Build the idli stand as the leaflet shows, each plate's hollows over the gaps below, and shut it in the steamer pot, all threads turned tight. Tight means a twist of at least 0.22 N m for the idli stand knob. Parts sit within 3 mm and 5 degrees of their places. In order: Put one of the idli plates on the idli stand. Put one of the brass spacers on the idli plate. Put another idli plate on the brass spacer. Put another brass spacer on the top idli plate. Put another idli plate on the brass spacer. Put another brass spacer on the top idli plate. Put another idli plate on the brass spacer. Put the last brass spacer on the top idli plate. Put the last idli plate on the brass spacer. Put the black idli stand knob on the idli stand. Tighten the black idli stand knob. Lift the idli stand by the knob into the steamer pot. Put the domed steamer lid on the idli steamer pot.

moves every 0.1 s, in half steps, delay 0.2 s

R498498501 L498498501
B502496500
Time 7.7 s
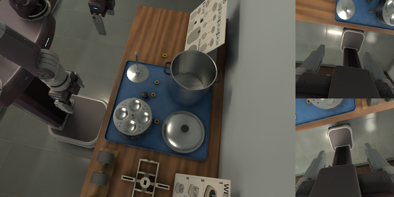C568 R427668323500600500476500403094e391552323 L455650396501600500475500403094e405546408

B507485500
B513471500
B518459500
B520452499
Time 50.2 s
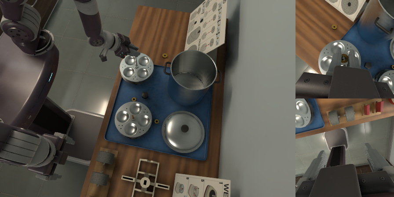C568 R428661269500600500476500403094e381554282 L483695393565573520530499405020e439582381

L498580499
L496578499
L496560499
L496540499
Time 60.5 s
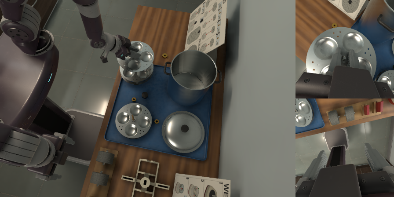C568 R428661269500600500476500403094e381554282 L483699394565573520530500405020e440586382

L496550499
L496532499
L496514499
L496502499500500500514
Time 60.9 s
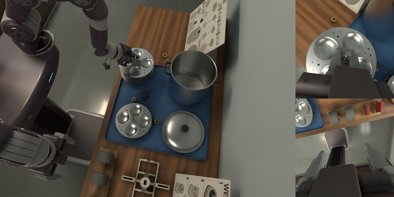C568 R429661269500600500476500403094e381554282 L483712394565573520530500405020e448601382

hold
L498498501
hold
hold
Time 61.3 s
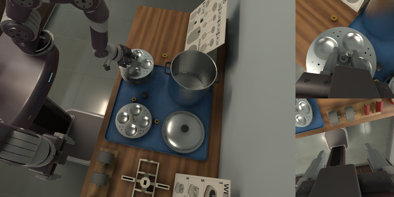C568 R428661269500600500476500403094e381554282 L483713394565573520530500405034e448602382

hold
L480490495
L462480487
L450472474500504500500
L448470458500508500494
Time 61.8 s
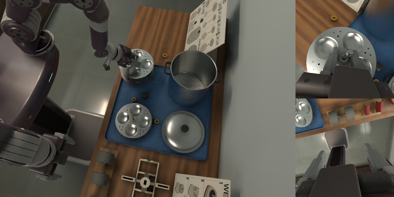C568 R429661269500600500476500403094e381554282 L482712393565573520530500405034e448601381

L465482431500518500500
L486502408502530499500
L498524397500534500500
L503540400500534500500
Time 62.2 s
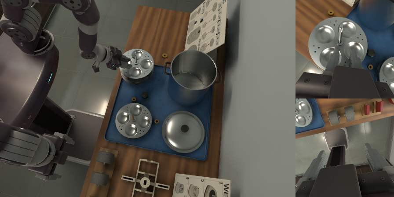C568 R428661269500600500476500403094e381554282 L472707384566573516524500403028e444597373

L502552406500532500500
L501554417498528501500
L500544438498522501500
L500532459498516501500
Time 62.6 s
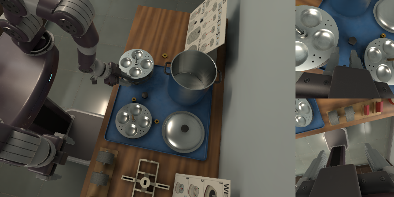C568 R429661269500600500476500403094e381554282 L473715362568573500500501400028e444605358

L499516480498510501500
L497504495
hold
hold
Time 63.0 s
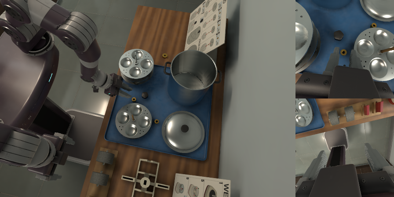C568 R429661269500600500476500403094e381554282 L473723352568573492488500401028e444613352

L506510498
L512524497
L516540498
L520548497
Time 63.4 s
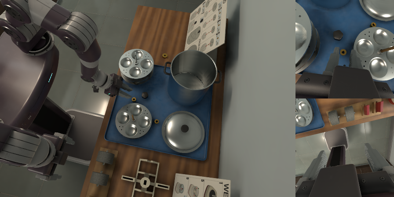C568 R428661269500600500476500403094e381554282 L474724352568573491487500401028e444614352

L518546499
L515538500
L510530499
L508524498
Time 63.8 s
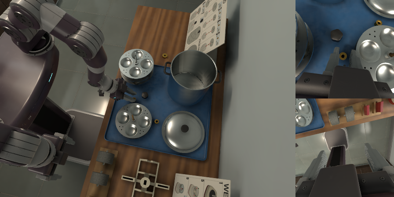C568 R429661269500600500476500403094e381554282 L478734351568573491487500401028e447623353

L502514499
hold
hold
L500498500500500500472
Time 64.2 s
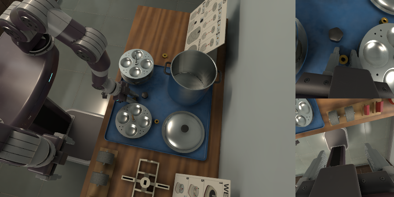C568 R429661269500600500476500403094e381554282 L480740351567573491487500401028e448629353

hold
L498498501
hold
hold
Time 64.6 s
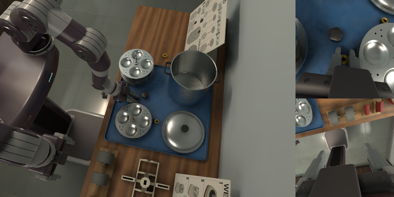C568 R429661269500600500476500403094e381554282 L480739351567573491487500401020e448629353

hold
L499478502499498498500
L499454502499494498500
L497428503500488500500
L497406505500486500500
L497396513500484500500
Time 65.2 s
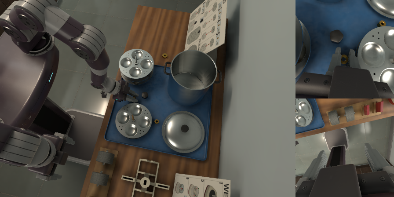C568 R429661269500600500476500403094e381554282 L480733351568573493490500400020e446619352

L499394521502482499500
L501398535502480499500
L503404551500478500500
L506418569500478500500
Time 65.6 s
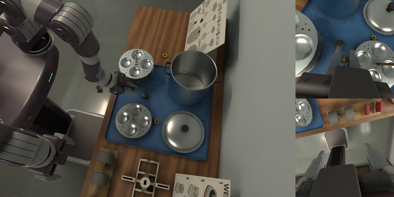C568 R428661269500600500476500403094e381554282 L480710354568573501502500400020e440596354

L507432583502480499500
L510444593502480499500
L509454599500480500500
L508464595500482500500
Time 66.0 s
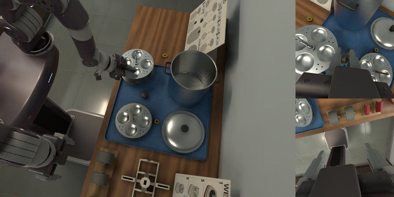C568 R429661269500600500476500403094e381554282 L481695368567573510515500401020e435584364

L508474587502484499500
L505490567502490499500
L501504545502494499500
L500506523
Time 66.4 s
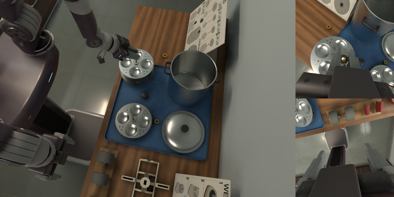C568 R428661269500600500476500403094e381554282 L483687388566573518528499404020e432577377

hold
hold
hold
L498502501
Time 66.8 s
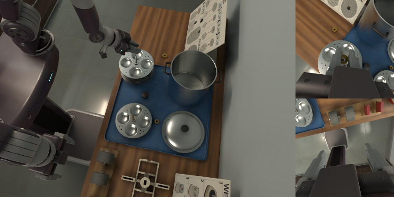C568 R429661269500600500476500403094e381554282 L484688394565573521530500405020e433578381

L498506501
L496508501
L496508499
L498510499
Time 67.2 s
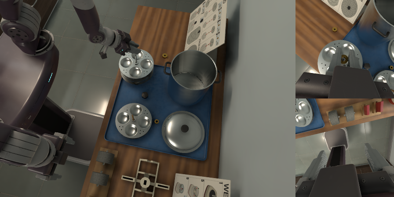C568 R428661269500600500476500403094e381554282 L484689394565573521530500405020e434579381

L498510499
L498508501
hold
hold
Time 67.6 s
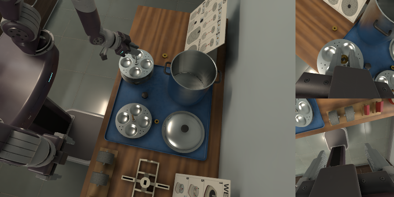C568 R429661269500600500476500403094e381554282 L484691394565573521530500405020e436581381

hold
L498516499
L498536499e531536500
L498558501e544558503
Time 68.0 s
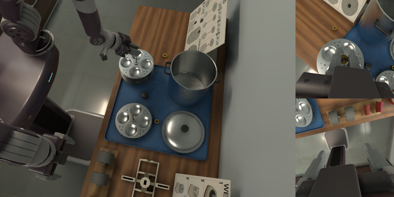C568 R428661269500600500476500403094e381554282 L484692394565573521530500405020e436582381

L498572501
L496564501
L496544499
L496522499
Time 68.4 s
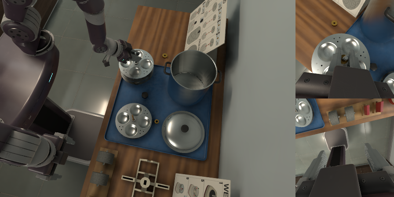C568 R429661269500600500476500403094e381555282 L484706394565573521530500405020e444593382

L496504499500500500512
hold
hold
hold
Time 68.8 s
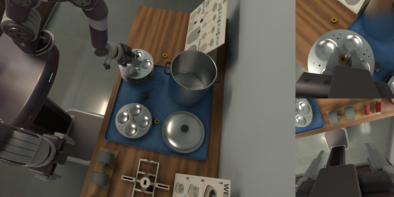C568 R428661269500600500476500403094e381555282 L484711394565573521530500405032e447600382

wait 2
L480490495
L462480487
L449476472500506500500
L449478455500512500503
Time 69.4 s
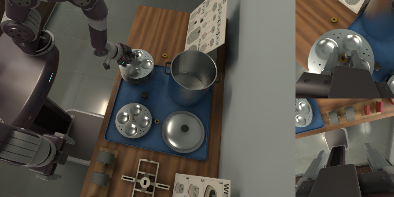C568 R429661269500600500476500403094e381555282 L482710393565573521530500405032e447599381

L462492433500522500500
L482506414499534498500
L492516407500538500500
L496518406500540500500
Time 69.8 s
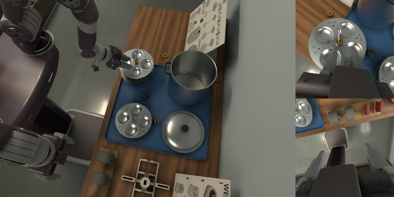C568 R428661269500600500476500403094e381555282 L472706384567573515521500402035e443596374

L498518405498540501500
L496518406498540501500
L496520404498540501500
L496520406498540501500
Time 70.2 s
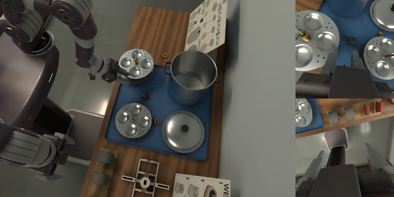C568 R429661269500600500476500403094e381555282 L471710363568573496493501400035e443600362

L496518406498542501500
L498518405500540500500
L508522405500538500500
L517524409498534501500
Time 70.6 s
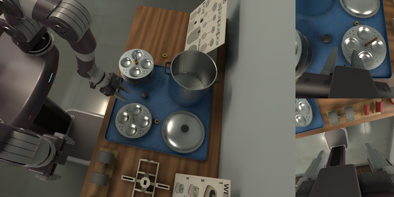C568 R429661269500600500476500403094e381555282 L471715340563573474461500408035e441605351

L526520433498520501500
L531514461
L520506482
L505500497498502501500
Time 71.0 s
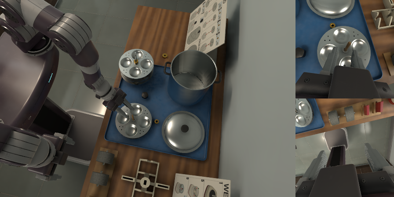C568 R429661269500600500476500403094e381555282 L475720323557573462444501417035e442609345

hold
hold
L501510498
L505522497
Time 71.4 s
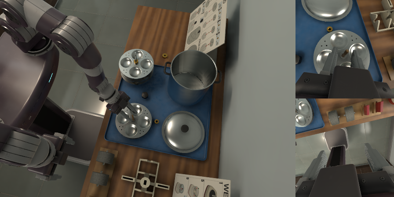C568 R428661269500600500476500403094e381555282 L477721322556573461443500418035e442610346

L507528494
L507532494
L505530497
L503522497
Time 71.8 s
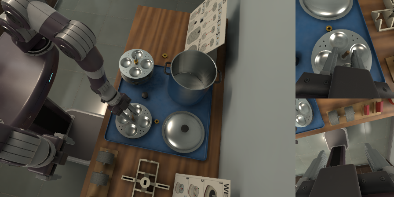C568 R429661269500600500476500403094e381555282 L479725321556573461443500418035e444614345

L501512498
hold
hold
L499498502500500500465
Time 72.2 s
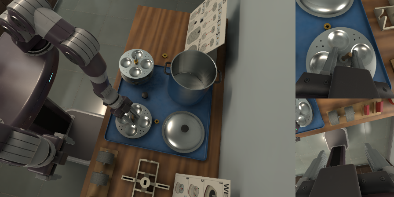C568 R428661269500600500476500403094e381555282 L480731320556573461443500418035e444619344

hold
hold
hold
hold
